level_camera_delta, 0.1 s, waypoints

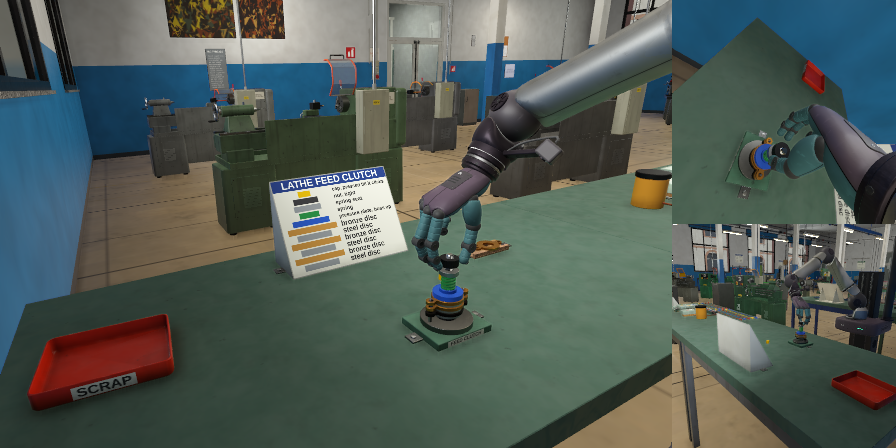R 166 265 600, 0 100 0, -94 0 -33, 34, tips 19 22 125, 23 71 125, 6 71 125, -10 40 66, -21 39 60. Base. Camera 395, -1 32 95, 100 3 0

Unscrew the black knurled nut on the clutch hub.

R503500506500501499501t495498500i501500500m500500500r500500499l500500499 B500500500
